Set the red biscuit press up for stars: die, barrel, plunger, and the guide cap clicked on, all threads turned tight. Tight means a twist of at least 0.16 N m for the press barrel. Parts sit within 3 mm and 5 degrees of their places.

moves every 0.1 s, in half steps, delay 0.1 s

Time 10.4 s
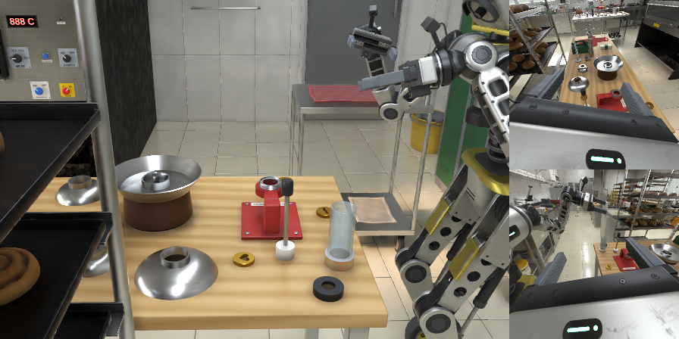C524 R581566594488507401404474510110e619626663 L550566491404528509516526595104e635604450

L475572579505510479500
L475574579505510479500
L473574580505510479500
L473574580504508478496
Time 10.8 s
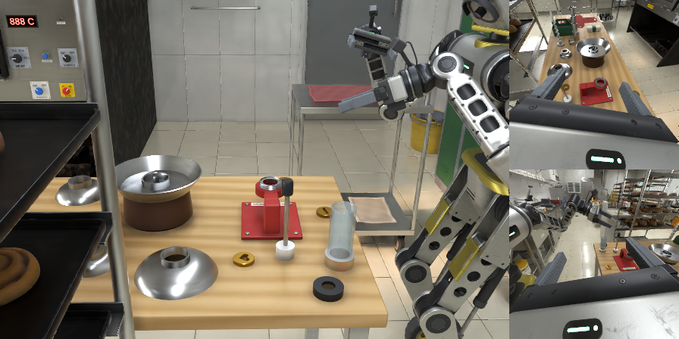C524 R581566594488507401404474510110e619626663 L544582508410542516526519595099e626602452

L475574579504508478500
L475574579504510478500
L474574577502508479500
L476574578502508479496
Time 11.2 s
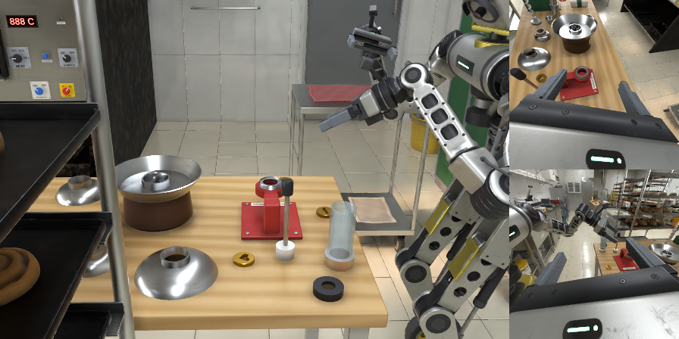C524 R581566594488507401404474510110e619626663 L538598525419555522534512593095e613610463

L476572578501508477500
L475572576499508478500
L475572576499506481500
L478572577501506480495
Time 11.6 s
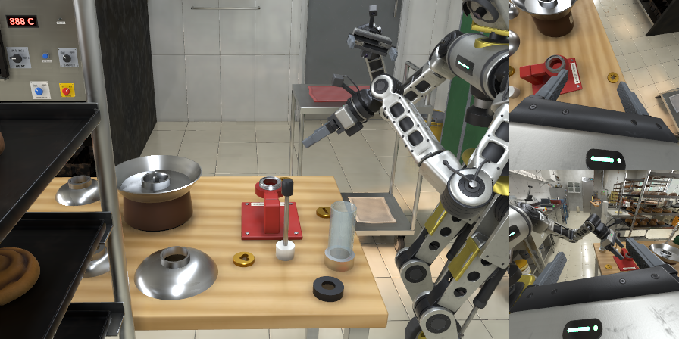C524 R581566594488507401404474510110e619626663 L533614542430567526540507591091e605615476

L477570575499506478500
L475570576498506480500
L475574572497506482500
L474576564497504485500
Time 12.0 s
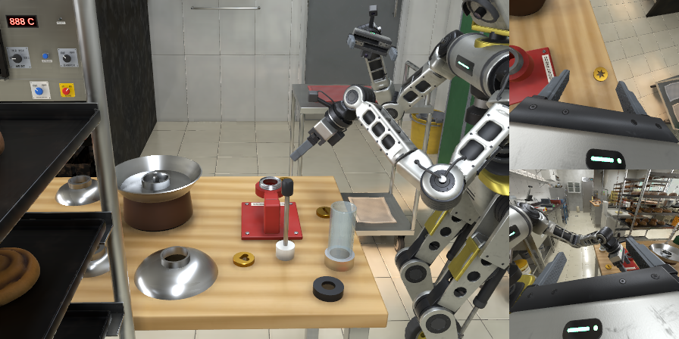C524 R581566594488507401404474510110e619626663 L528629558442577528545501589086e598618490

L475572547498502490500
L478562528498502494500
L485542510
L492520503e507510507
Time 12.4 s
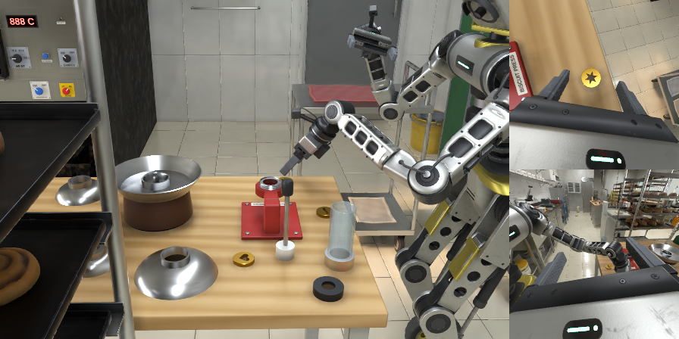C524 R581566594488507401404474510110e619626663 L523642565447581527546500589086e597620497

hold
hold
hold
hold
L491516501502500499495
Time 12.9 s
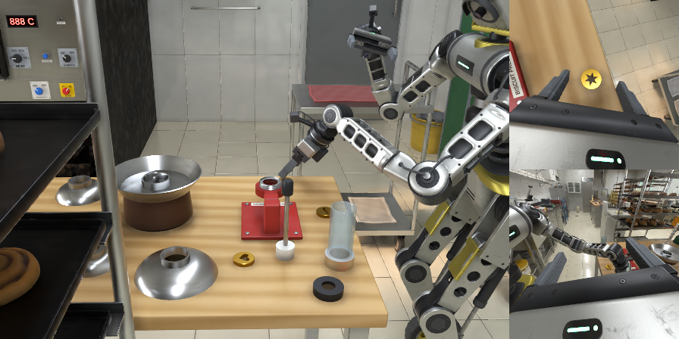C524 R581566594488507401404474510110e619626663 L523643565447580527546500589086e597621498

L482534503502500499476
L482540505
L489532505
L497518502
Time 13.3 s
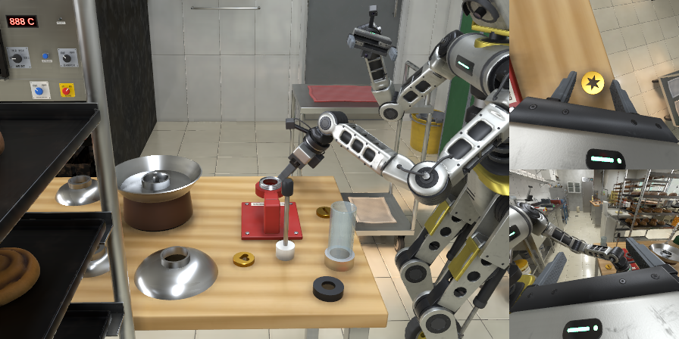C524 R581566594488507401404474510110e619626663 L520649566448580528546499589062e598622500

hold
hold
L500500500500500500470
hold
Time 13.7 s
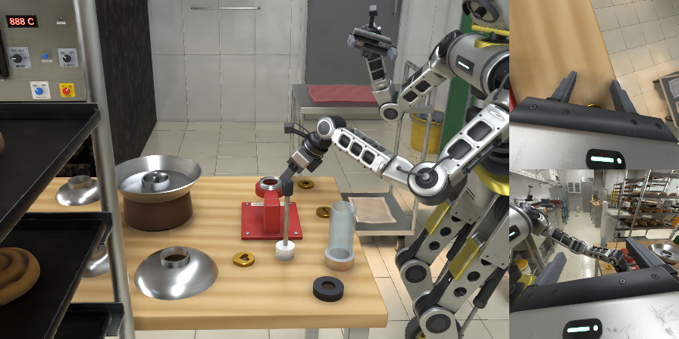C524 R581566594488507401404474510110e619626663 L520651566447580528546499589062e598622500

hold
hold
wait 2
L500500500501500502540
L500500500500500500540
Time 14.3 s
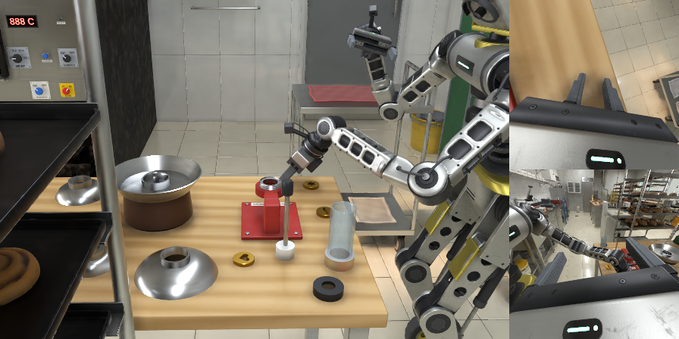C524 R581566594488507401404474510110e619626663 L520651566447580528546499589032e598622500

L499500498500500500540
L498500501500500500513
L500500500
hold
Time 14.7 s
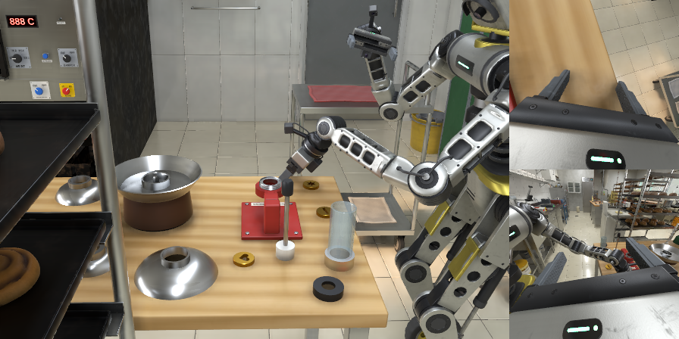C524 R581566594488507401404474510110e619626663 L520651566447580528546499589085e598622500

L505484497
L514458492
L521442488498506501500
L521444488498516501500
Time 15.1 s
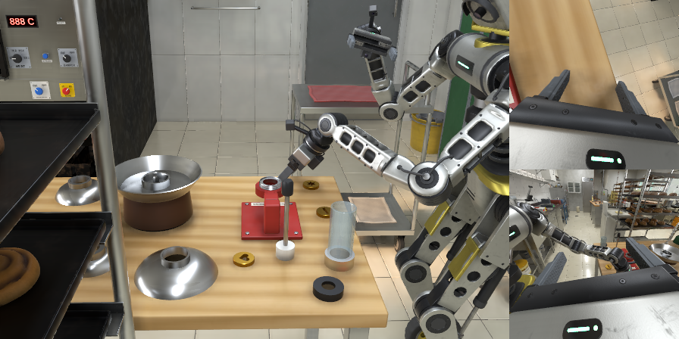C524 R581566594488507401404474510110e619626663 L522645565447580528547500588085e597620497

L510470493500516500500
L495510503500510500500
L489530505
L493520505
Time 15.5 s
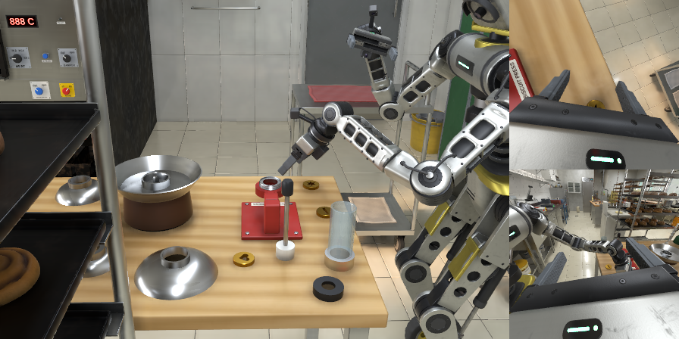C524 R581566594488507401404474510110e619626663 L523642564450580532555500584085e597619495

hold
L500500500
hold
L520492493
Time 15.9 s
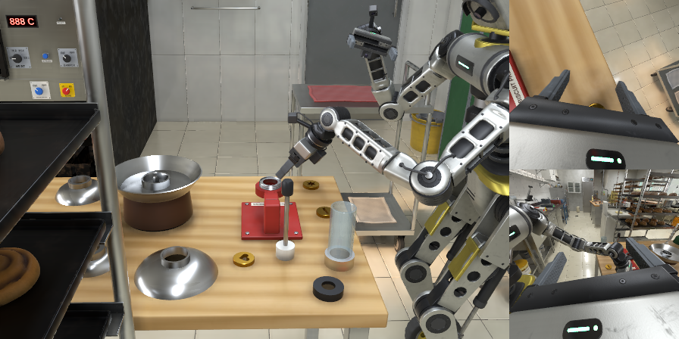C524 R581566594488507401404474510110e619626663 L522643564449580532555500584085e597619496

L552478483500500497500
L578470472499500496500
L593470469497502495500
L573492478
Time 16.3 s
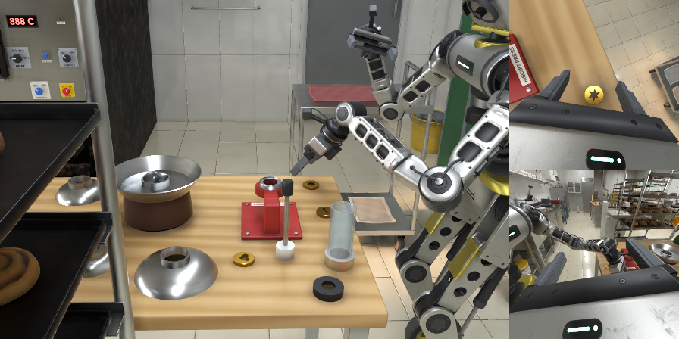C524 R581566594488507401404474510110e619626662 L537638559451581532555500584085e602621487

L528530495
L497544507
L495526506
hold
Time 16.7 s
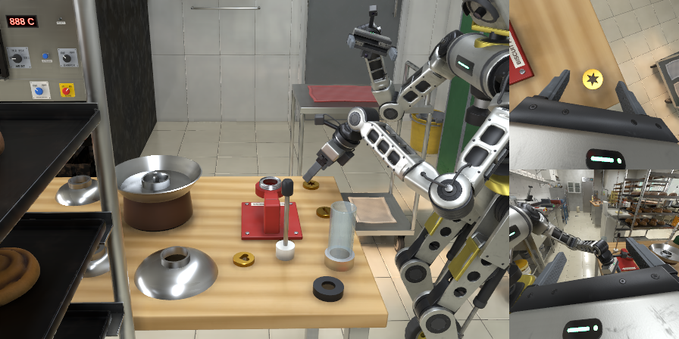C524 R581566594488507401404474510110e619626663 L540643559452582532555500583085e605623486

hold
L500500500
L498504501500500500496
L493518505e504508509
L489532508499500498481e505512514
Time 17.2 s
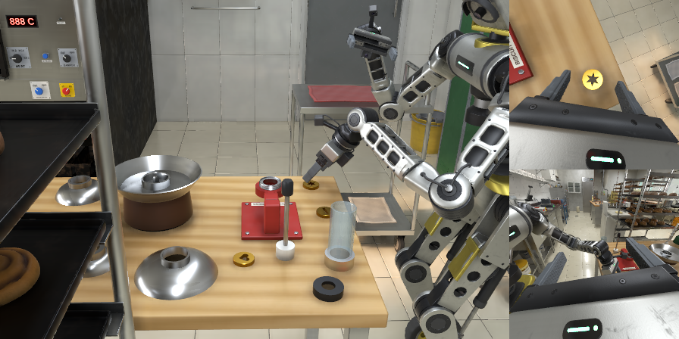C524 R581566594488507401404474510110e619626663 L540645560452582532555500583081e605623487

L489534508
L492528506
L495516503
L498506501
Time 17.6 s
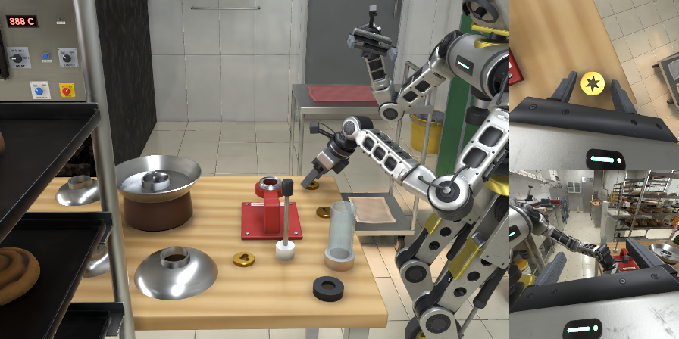C524 R581566594488507401404474510110e619626663 L538651561453582531555500583062e606625489

hold
L500500500503500500470
hold
L500500500500500500500
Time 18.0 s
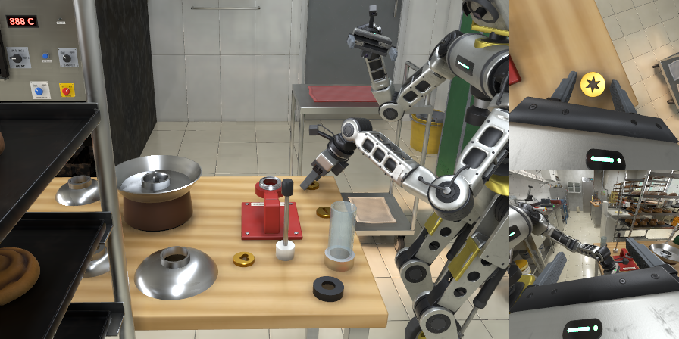C524 R581566594488507401404474510110e619626663 L538651561452582532555499583047e606625488

hold
L500500500
hold
hold
L499466496
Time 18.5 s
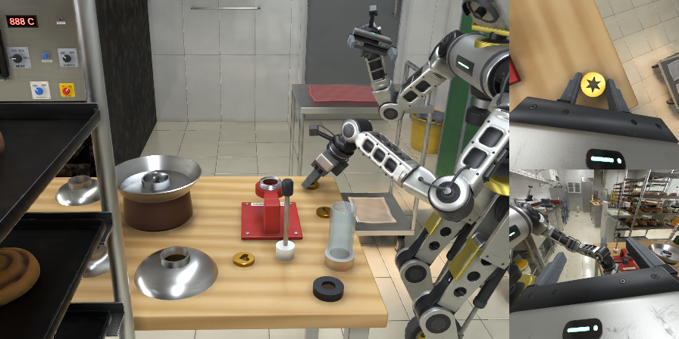C524 R581566594488507401404474510110e619626663 L538651561452582532555500583044e606625489

L494432487500496500500
L477422465500488500500
L463434438500480500500
L455442422500474500500
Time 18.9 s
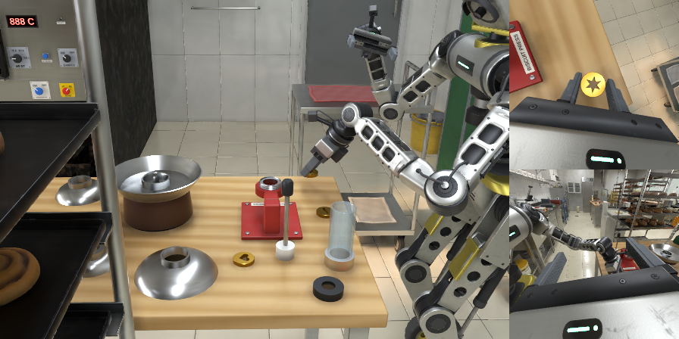C524 R581566594488507401404474510110e619626663 L533637554450582528548500588044e602620486

L454448417500472500500
L454450417500472500500
L455452419498474501500
L462458432498478501500
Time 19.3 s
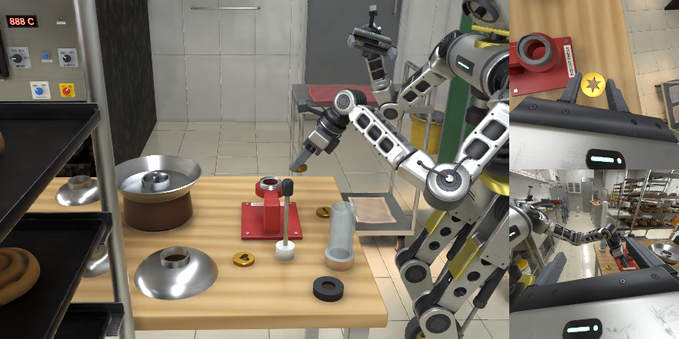C524 R581566594488507401404474510110e619626663 L523626536446582517530500595044e599614481

L470468447500482500500
L482482471500490500500
L495494489
hold
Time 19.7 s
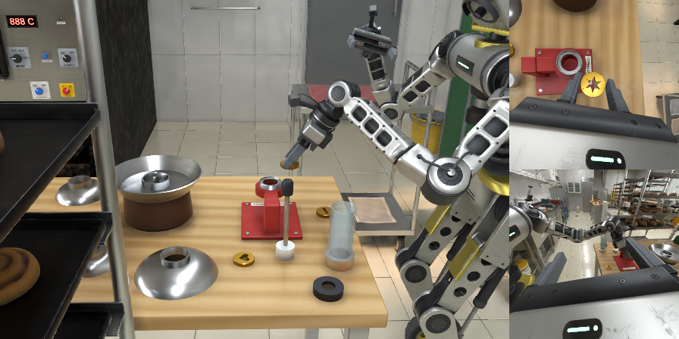C524 R581566594488507401404474510110e619626663 L519622529444582513522500598044e597611480

hold
L482504485
L464506469
L456506458
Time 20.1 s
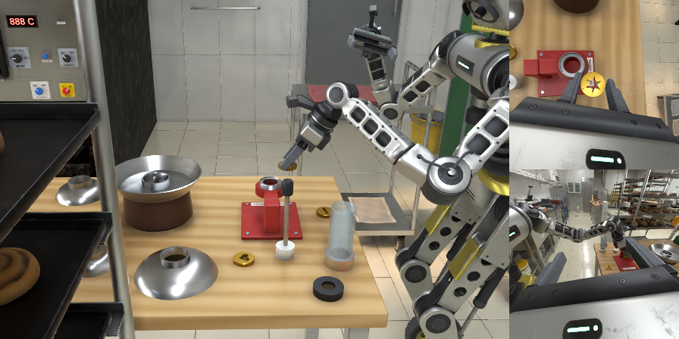C524 R581566594488507401404474510110e619626663 L516622526444582513522500598044e597610479

L457506459
L464504467
L473504475
L486510488e501504504
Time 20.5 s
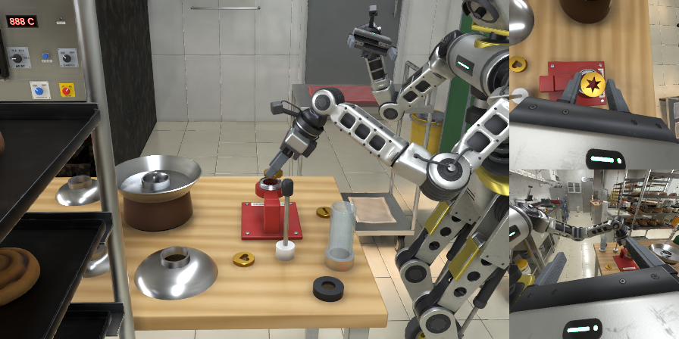C524 R581566594488507401404474510110e619626663 L508624518444582513522500598044e596607479

L497514495e503510505
L500516500
L500514500
hold
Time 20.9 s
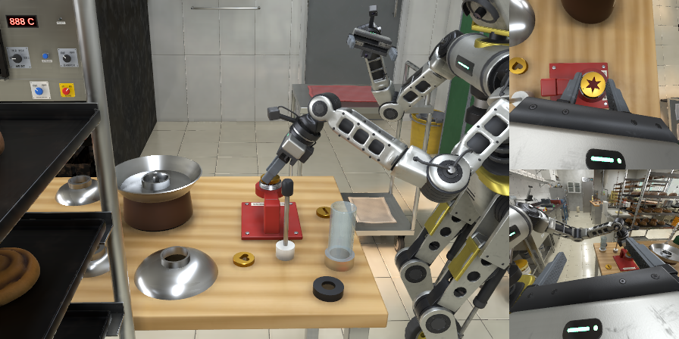C524 R581566594488507401404474510110e619626663 L507627518444582513522500598044e597609480

hold
L500500500
hold
L500500500500500500522
hold
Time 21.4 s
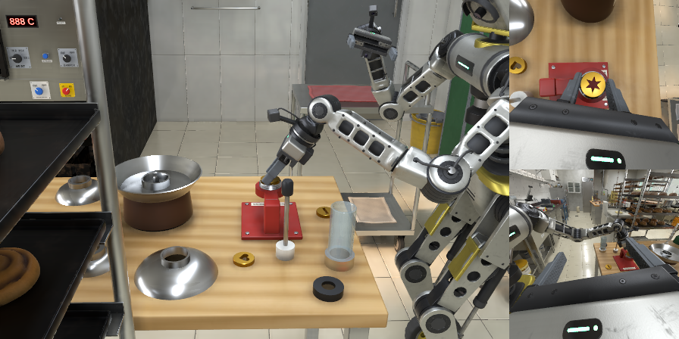C524 R581566594488507401404474510110e619626663 L507627518444582513522500598064e597609480

hold
hold
L502496499
L511466495500498497500
L521434485501492494509
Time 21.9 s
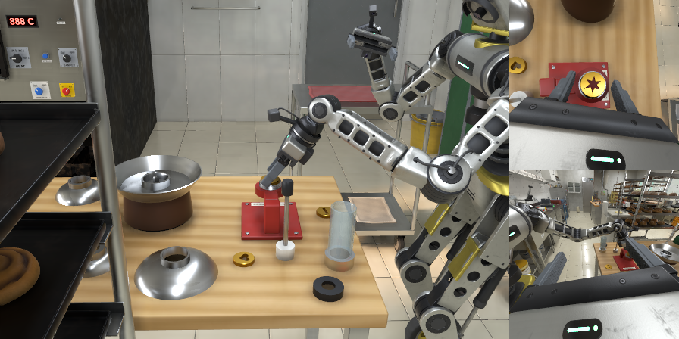C524 R581566594488507401404474510110e619626663 L508626518445582512522500598066e596608479

L538436454504474485500
L555458425507456475508
L563474409510446469500e510464459
L566478407510442466509e515448445
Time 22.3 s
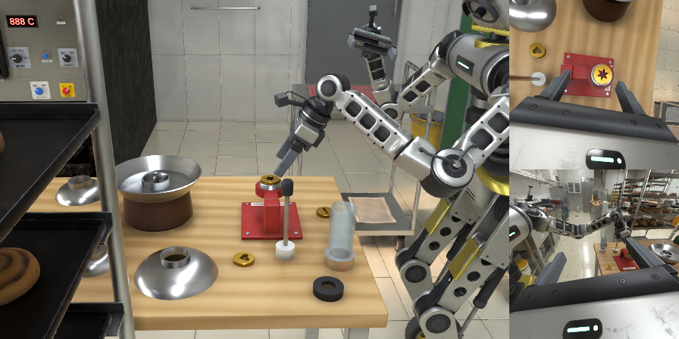C524 R581566594488507401404474510110e619626662 L517614506453588504499495600084e597602473

L567480404510440466500e521438439
L567480404510438466509e526436440
L568480406511438468500e530436445
L568480408513438469508e534442451
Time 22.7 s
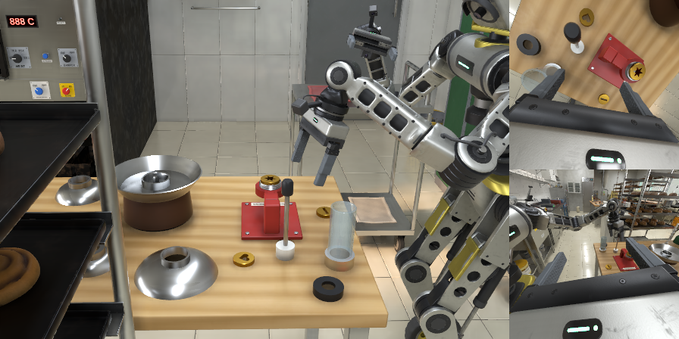C524 R581566594488507401404474510110e619626663 L531610486477597496454493589102e602589460

L564490413513442469500e536446457
L558504422512448472500e540456462
L537530452507466483500e536476472
L515550482503486493500e521492485
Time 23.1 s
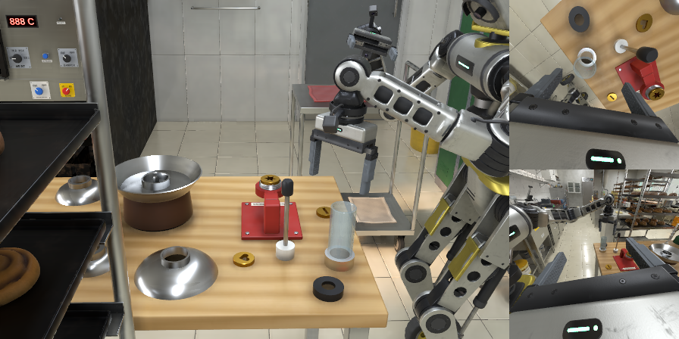C524 R581566594488507401404474510110e619626663 L544609469499600500422499562110e610580452

L502540499
hold
hold
hold
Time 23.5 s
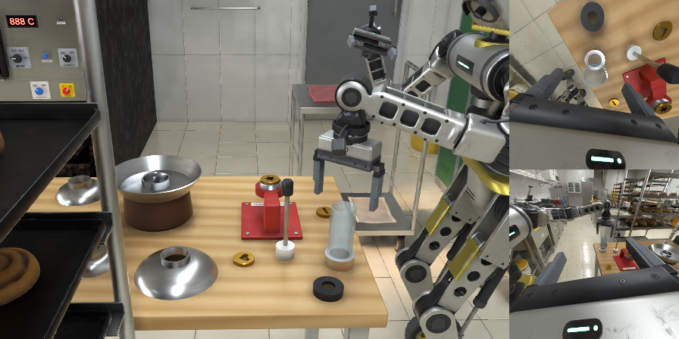C524 R581566594488507401404474510110e619626662 L545616468500600500420500560110e612580451

hold
L498522501
L498542501500500500486
L501554502500500500500
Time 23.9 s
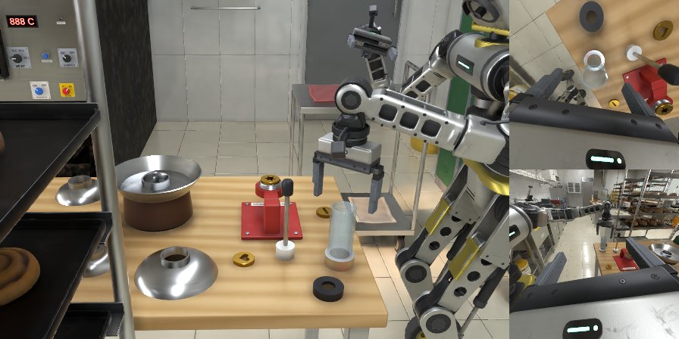C524 R581566594488507401404474510110e619626662 L544620468500600500420500560100e612582451

L500552503500500500478
L498546501
L500538500
L500522500
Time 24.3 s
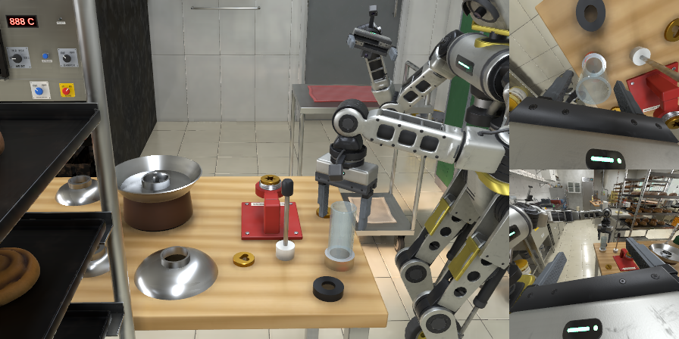C524 R581566594488507401404474510110e619626662 L544630468500600500420500560078e613584451

hold
hold
L500498500500500500461
hold
hold
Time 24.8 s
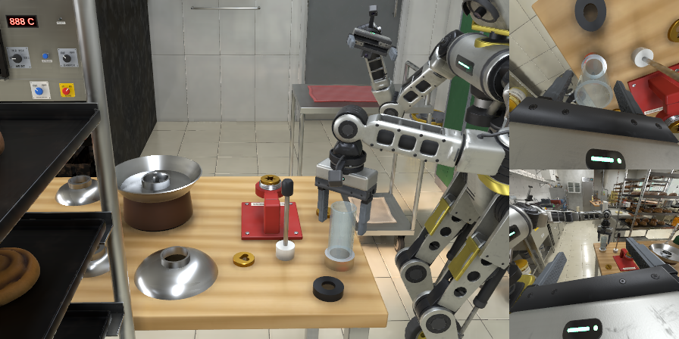C524 R581566594488507401404474510110e619626662 L544631468500600500420500560058e613585451

hold
L500500500
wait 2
L500462500
L501424504501498502500
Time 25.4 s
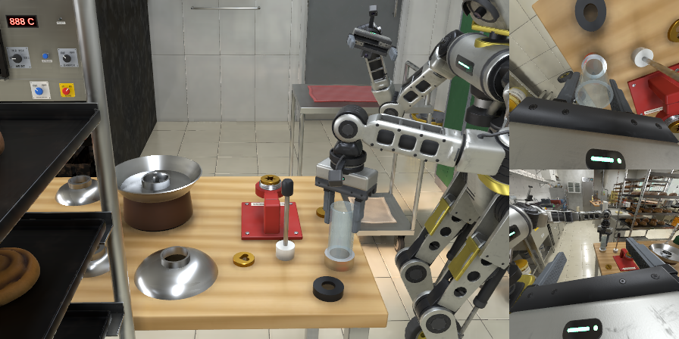C524 R581566594488507401404474510110e619626662 L544628468501600500420500560051e613584451

L502410530500484503500
L505424560500468500500e474478511
L505448587500456500500e469472515
L505468604500446500500e470470516
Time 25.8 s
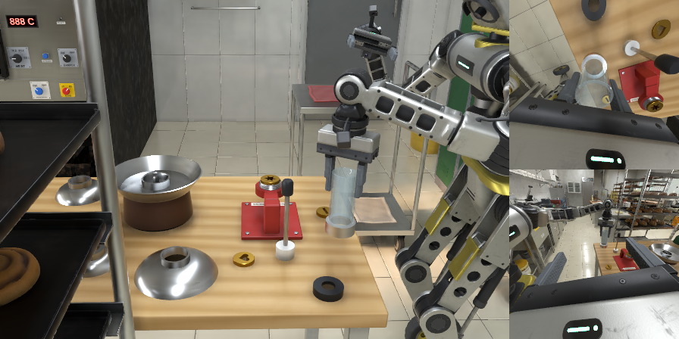C524 R581566594488507401404474510110e619626663 L545612479499600500410499543051e609579453

L502476611502440499500e458474527
L492476611502438499500e449468536
L477476607502436499500e442460546
L461476601500434500500e435464560
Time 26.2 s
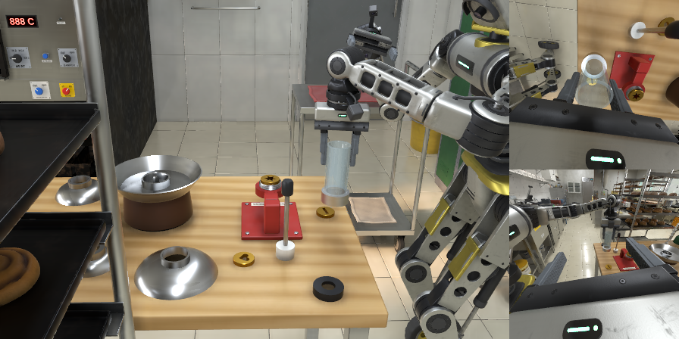C524 R581566594488507401404474510110e619626662 L543607503500600500400500499051e598572460

Re503498500 L444476594500434500500e434462573
L431476586501436502500e435462585
L421476575501440502500
L419476569501444502500
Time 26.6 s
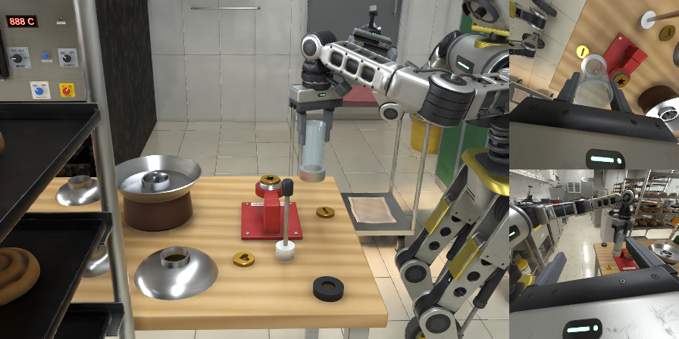C524 R581566594488507401404474510110e618626663 L530603521500600500411500454051e585564478

L429480560500450503500
L446486545498460501500
L470492524500478500500
hold
